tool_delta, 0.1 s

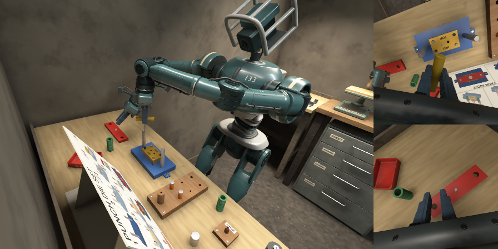R -275 495 819, -60 79 -16, -25 0 97, 18. L -125 392 684, -1 100 0, 16 0 -99, 16. Base. Camera 594, 6 50 86, 99 -11 0

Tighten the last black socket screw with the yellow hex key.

R500500500 L501501500500500446484 B500500500
